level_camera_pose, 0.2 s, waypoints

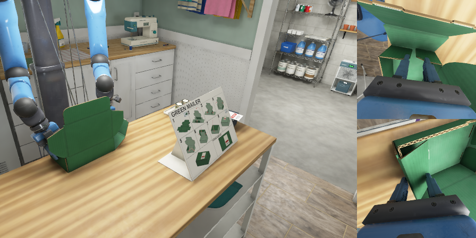R -436 650 837, 44 90 2, 62 -32 72, 47. L -297 631 999, -3 99 -12, 76 -6 -65, 37. Base. Camera 711, 4 48 88, 100 -8 0
R391663459544590502562468572047 L426658500497599488576494435037 B500500500

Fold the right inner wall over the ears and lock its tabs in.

R393667458538590480565489576043 L426662500496599490576497435040
